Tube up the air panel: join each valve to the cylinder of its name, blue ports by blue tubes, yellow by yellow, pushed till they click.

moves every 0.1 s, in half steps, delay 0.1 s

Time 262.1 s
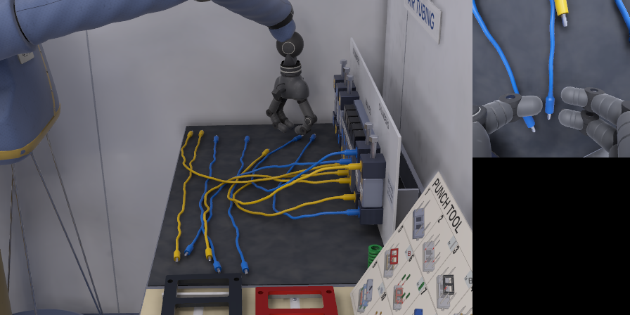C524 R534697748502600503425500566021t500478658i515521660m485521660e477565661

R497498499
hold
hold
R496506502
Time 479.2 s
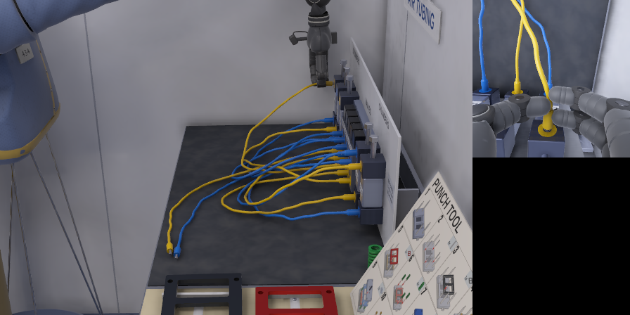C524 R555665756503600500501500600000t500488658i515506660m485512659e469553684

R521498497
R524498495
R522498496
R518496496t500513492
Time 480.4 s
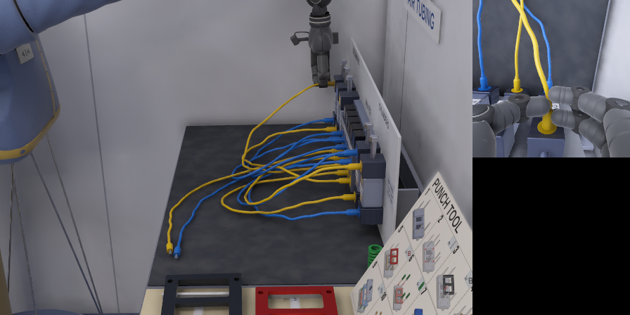C524 R556665756504600500501500600000t500487658i515506660m485511659e469553684

hold
R500498500t500508495i500495496m500495497
R500496500t500498498i500506498m500503499
R497492499t500491501i500514500m500509501
R486484493t500490501i500515500m500510501e497486493
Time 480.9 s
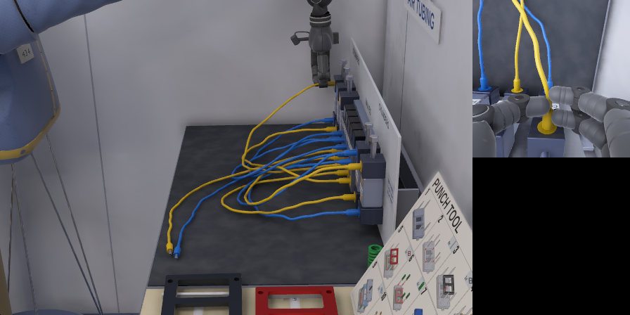C524 R556665756504600500501500600003t500485658i515509659m485513659e469553684

R472476487
R459470468t500497500i500504500m500503500
R450472448
R445478429t500501500
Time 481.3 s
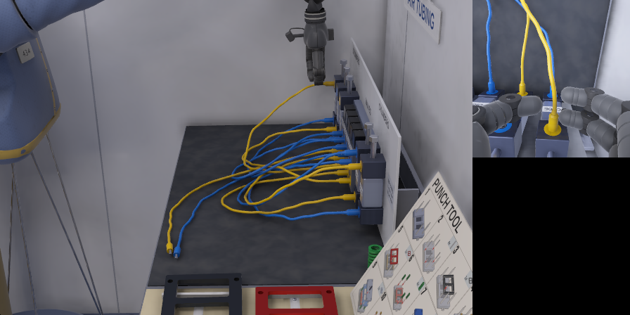C524 R551661753504600500501500600021t500477659i515521660m485521660e469547677

R442486417501502502500t500501500
R440492409501510502500e499476388
R440496409501520502500e494482392
R443500410501526502500e494492397
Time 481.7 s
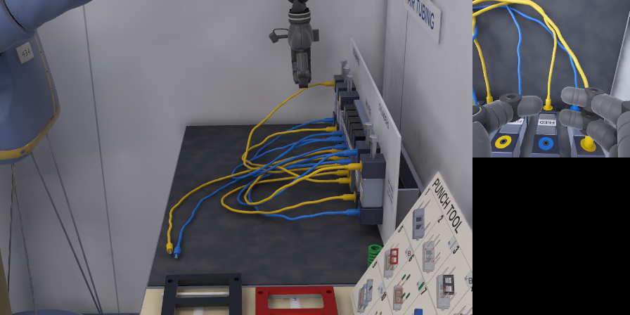C524 R537658733505600500506500600021t500478659i515521660m485521660e467537646

R445504411499530503500e495502399
R446506408499532503500e492506402
R446508408499532503500e488508402
R447510410501534502500e485510406
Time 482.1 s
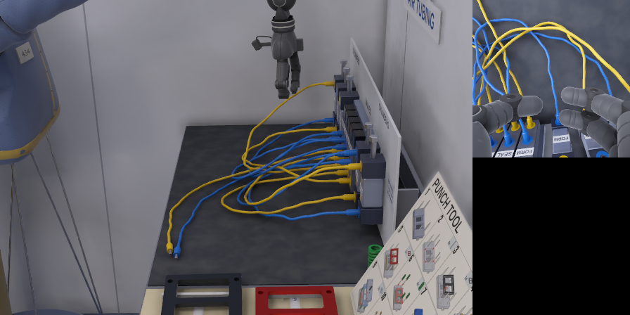C524 R527659715504600499526499597020t500478659i515521660m485521660e465536628

R449510409501536502500
R449512409499536503500
R450512411498536501500e478514413
R451514413498536501500e474514415
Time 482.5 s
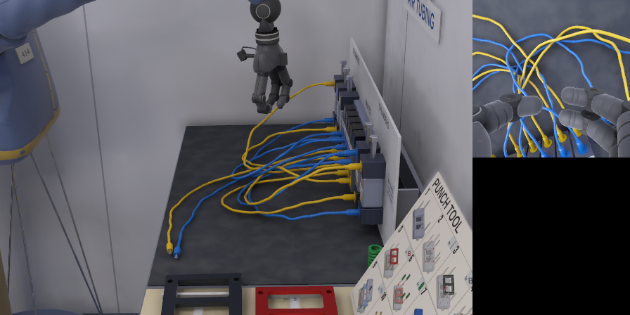C524 R514662692503600499553499585020t500478659i515521660m485521660e459539601

R452514414499536503500e471514419
R453514414499536503500
R453514414498536501500
R453516414500536500500
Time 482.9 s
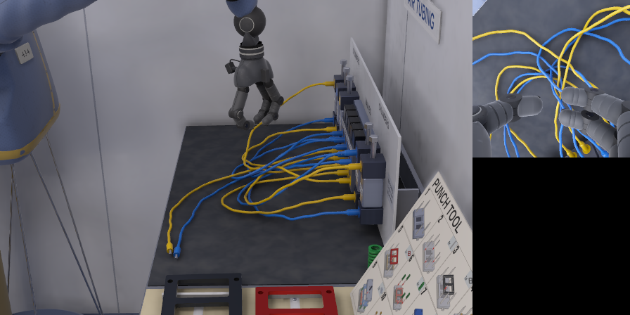C524 R505665675503600498572499569020t500478659i515521660m485521660e453541587

R453518414500536500500e458522418
R453518412498536501500e455520422
R453518412498536501500e452524421
R452522410499536503500e447528419
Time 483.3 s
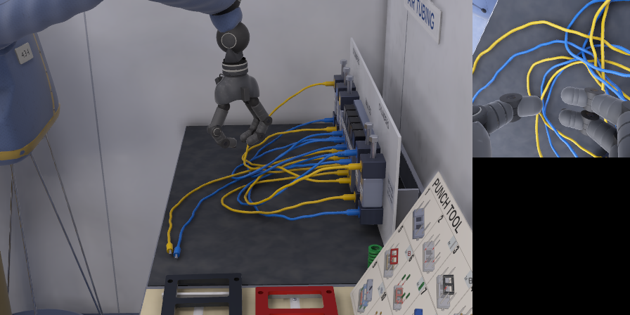C524 R495669656503600497588499547020t500478659i515521660m485521660e444545569

R453522409501534502500e441530419
R453524409498532501500e440534422
R453524409498532501500e436532424
R452526410498530501500
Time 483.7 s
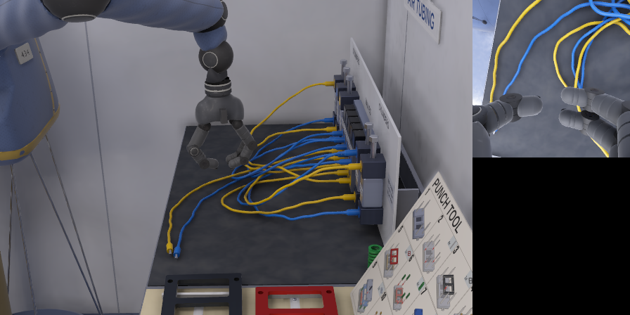C524 R484675633501600497598500519020t500478659i515521660m485521660e427553547

R452526410498526501500
R454530411498522501500e426542431
R454532411500518500500e422540437
R455534413498510501500
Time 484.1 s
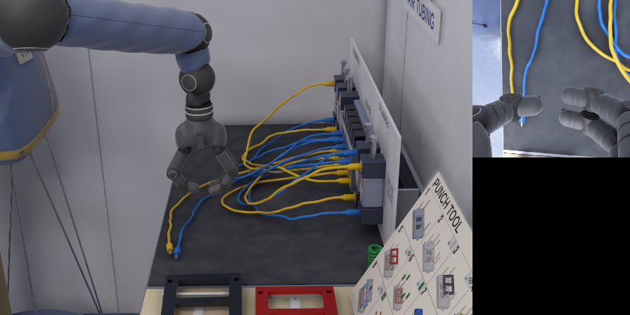C524 R475681615500600497600500502020t500478659i515521660m485521660e415559536

R457536416
R462536427
R468534440e440540462
R477532455e457528474
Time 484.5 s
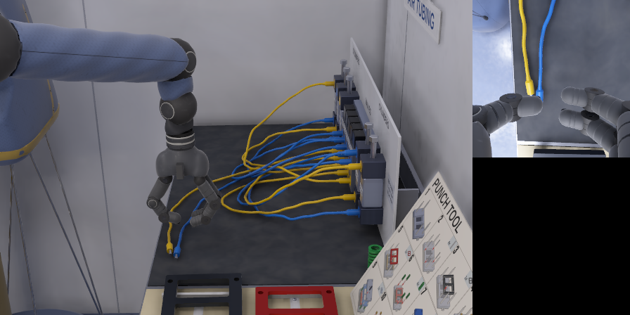C524 R465690595500600497600500498020t500478659i515521660m485521660e395571522

R484528470e473522484
R490524483e484516490
R493518494
R496508500
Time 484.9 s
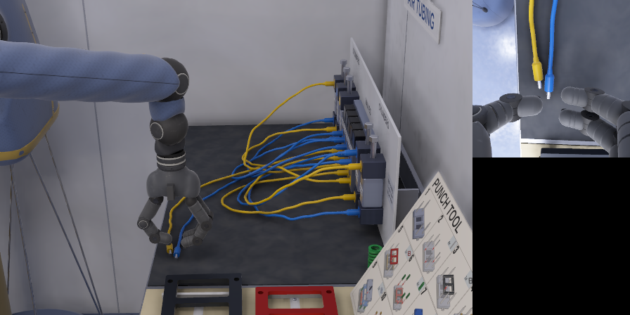C524 R462697589500600497600500498020t500478659i515521660m485521660e392574520

hold
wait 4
R499496503
hold
hold
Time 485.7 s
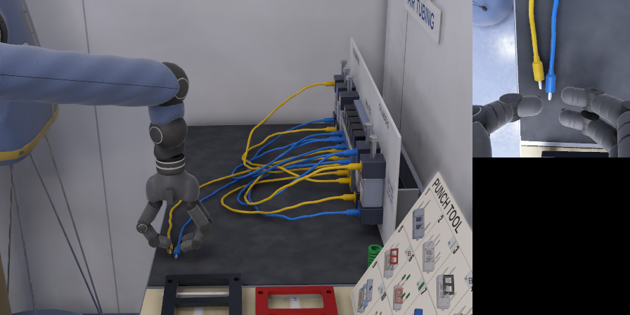C524 R462698589500600496600500498020t500478659i515521660m485521660e392574520

R498508501
R497516499500498500500
R497522499
R497522499
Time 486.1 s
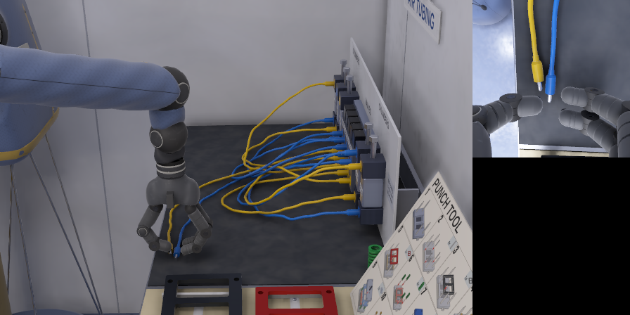C524 R462701588500600496600500499020t500478659i515521660m485521660e392575520

R497520499
R503512501499498498500
R520504504499486498500
R536498507500474500500e520514506
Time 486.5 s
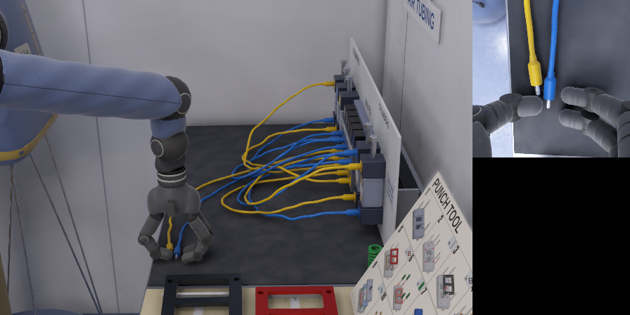C524 R463705588500600496600500501020t500478659i515521660m485521660e393577520

R540496510500470500500
R535498514500468500500
R531496519500468500500
R530496521499468498500
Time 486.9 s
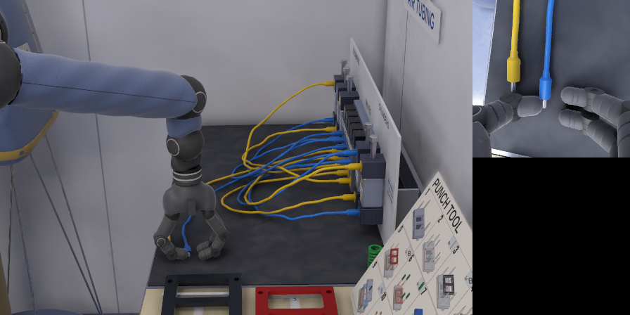C524 R472705591500600497596501527020t500478659i515521660m485521660e401577524

R528496522499468498500
R526496523500468500500
R525496526500468500500
R519496527500470500500e525492515
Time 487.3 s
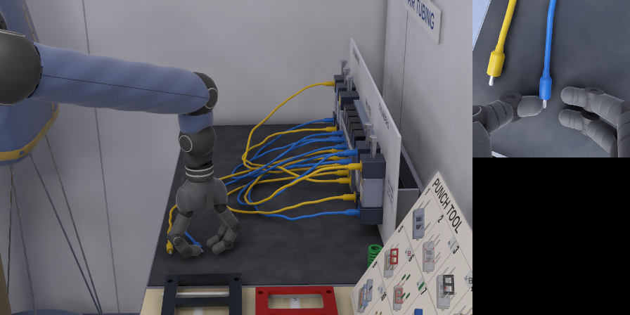C524 R479705595501600497587500549020t500478659i515521660m485521660e408576527

R498496529500482500500e515496508
R476496529
R466498527501506497500
R469498523501510497500
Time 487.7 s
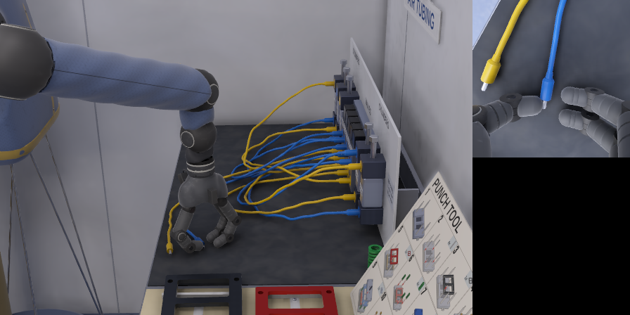C524 R476705601502600497583500556020t500478659i515521660m485521660e410575529

R481498516500508500500e500500500
Re503496503
hold
hold
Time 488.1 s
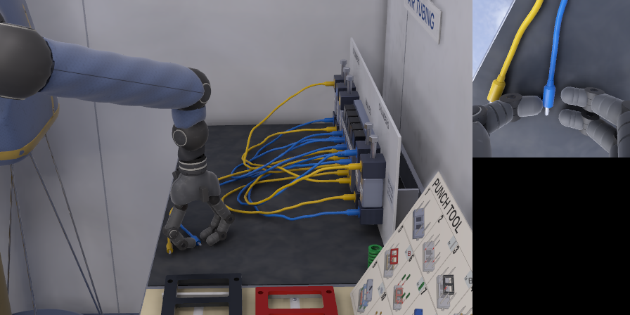C524 R473705603502600497585500552020t500478659i515521660m485521660e410575529

hold
hold
hold
R498498501
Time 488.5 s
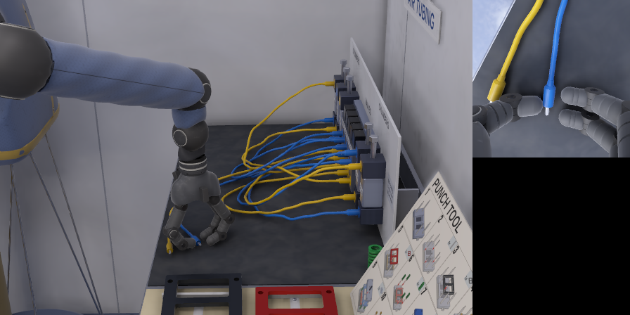C524 R473705603502600497585500552020t500478659i515521660m485521660e410575529

hold
hold
R495490503500502500500
R490486507500506500500
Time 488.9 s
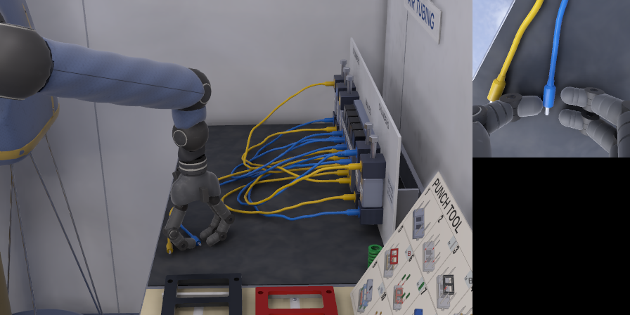C524 R473705603502600497586500552020t500478659i515521660m485521660e410575529

R485488520500506500500
R481492531500506500500
R481498535
R485504529
